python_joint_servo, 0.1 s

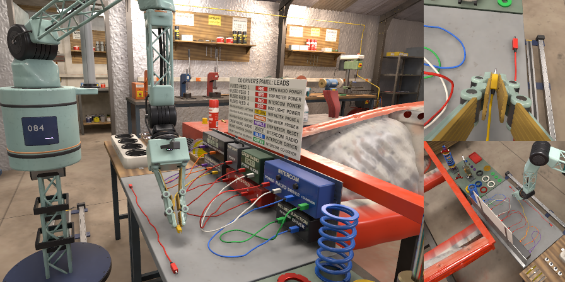R joints -36 66 114 41 -36 -1, 764 372 67, 59 -5 -81, -8 -100 0, 11. Torso joints 318. Camera 1513 123 483, -88 42 -23, 42 91 1
arm.servo_j([-0.627, 1.149, 1.983, 0.716, -0.623, -0.009])
arm.gripper.move(0.011)
torso.move(0.318)

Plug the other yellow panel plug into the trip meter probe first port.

arm.servo_j([-0.636, 1.092, 2.059, 0.585, -0.580, 0.006])
arm.gripper.move(0.000)
